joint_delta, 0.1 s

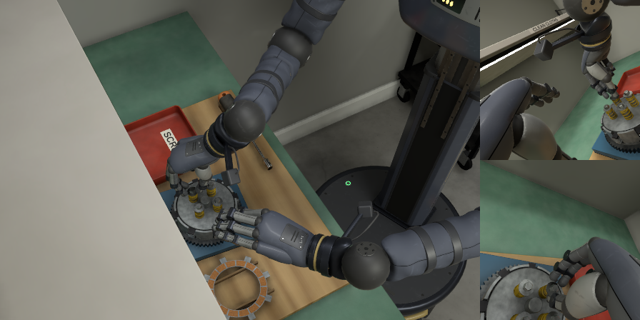R joints 24 13 -19 94 -15 -98 65, 572 -266 115, 1 1 -100, 59 -81 0, 13, tips 15 33 124, 24 60 126, 6 60 126, -10 40 66, -22 39 59. L joints 45 10 -46 63 103 -45 -71, 611 -90 185, 15 -60 -78, -19 76 -62, 96, tips 15 12 123, 21 -106 124, 4 -106 125, -13 -107 122, -28 -104 102. Torso joints 858. Base. Camera 999 203 1117, -44 -36 -82, -63 78 0

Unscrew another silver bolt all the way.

R514479500472468471538493t500503500i500497500m500497500r500500500l500500500 B500500500
